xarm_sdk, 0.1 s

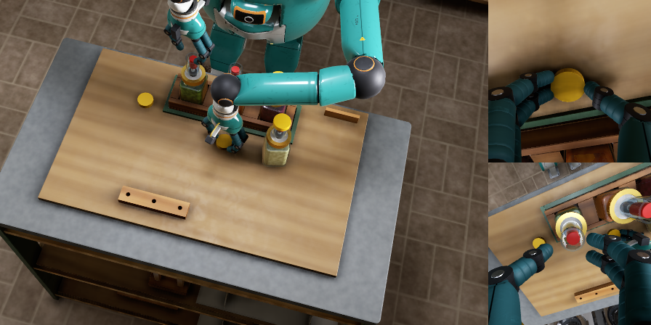R 378 -92 236, -5 4 -100, 31 95 3, 39, tips 0 -28 146, 12 27 147, -12 27 147. L 477 23 33, 0 0 -100, -28 -96 0, 34, tips 0 25 146, 12 -25 147, -12 -26 147. Base. Camera 1229 186 1479, -44 -6 -90, -25 97 6
right.set_servo_cartesian([377.6, -91.7, 236.1, 178.5, -3.5, 161.8])
right.set_gripper_position(260)
right.move_thumb(0.0, -28.4, 146.3)
right.move_index(11.5, 27.4, 147.1)
right.move_middle(-11.5, 27.1, 147.1)
left.set_servo_cartesian([476.7, 22.9, 32.9, 179.9, 0.1, -16.5])
left.set_gripper_position(227)
left.move_thumb(0.0, 25.2, 145.7)
left.move_index(11.5, -25.4, 146.7)
left.move_middle(-11.5, -25.8, 146.8)
base.move(0.0, 0.0, 0.0)

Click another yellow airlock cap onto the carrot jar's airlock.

right.set_servo_cartesian([387.2, -124.0, 238.1, 178.7, -2.8, 152.8])
right.set_gripper_position(331)
right.move_thumb(0.0, -33.6, 145.4)
right.move_index(11.5, 32.4, 146.1)
right.move_middle(-11.5, 32.8, 146.2)
left.set_servo_cartesian([476.7, 22.9, 46.9, 180.0, 0.1, -16.5])
left.set_gripper_position(117)
left.move_thumb(0.0, -2.8, 133.7)
left.move_index(11.5, -4.4, 139.7)
left.move_middle(-11.5, -4.8, 139.8)
base.move(-0.2, 0.0, 0.0)
